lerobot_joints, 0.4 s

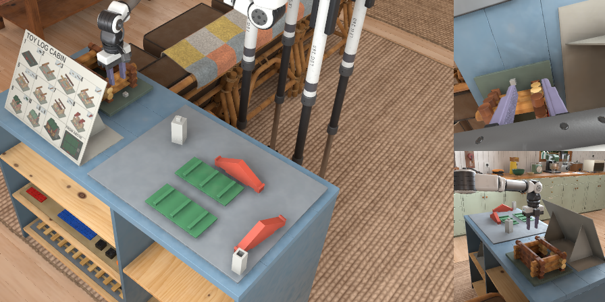R joints 78 103 -98 96 -77 81 -77, 698 -268 144, -1 1 -100, 100 4 -1, 40. Torso joints 650. Base. Camera 1653 1036 1360, -55 -46 -70, -67 74 5
{"j1.pos": 77.9, "j2.pos": 103.2, "j3.pos": -98.3, "j4.pos": 95.9, "j5.pos": -76.6, "j6.pos": 80.9, "j7.pos": -76.7, "grip.pos": 36, "t1.pos": 649.9, "forward.pos": 0.0, "left.pos": 0.0, "turn_left.pos": 0.0}

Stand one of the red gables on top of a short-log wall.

{"j1.pos": 73.8, "j2.pos": 105.9, "j3.pos": -97.7, "j4.pos": 107.5, "j5.pos": -75.7, "j6.pos": 78.1, "j7.pos": -61.5, "grip.pos": 36, "t1.pos": 650.3, "forward.pos": 0.0, "left.pos": -0.1, "turn_left.pos": 0.0}
